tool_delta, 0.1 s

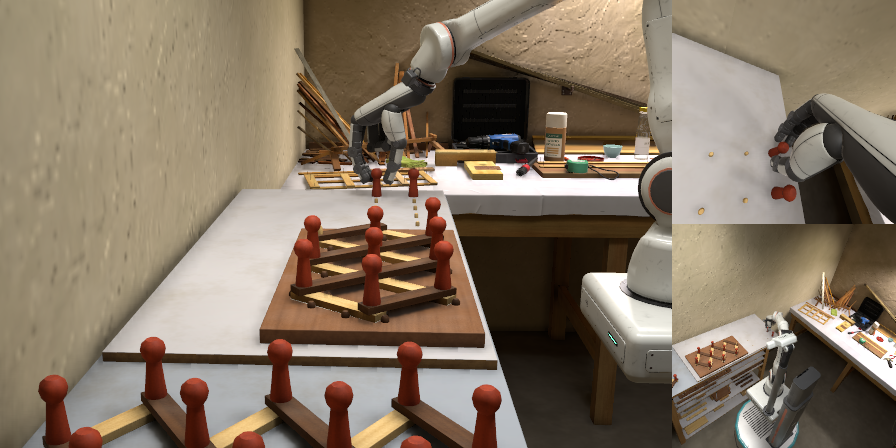R 83 304 1580, 0 100 0, -84 0 55, 27, tips 22 42 177, 34 89 178, 9 91 178, -14 57 94, -31 56 84. Base. Camera 363, 0 25 97, 100 1 0

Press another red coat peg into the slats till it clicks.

R500500511499499500491t499505500i500494500m500495500r500500500l500500500 B500500500
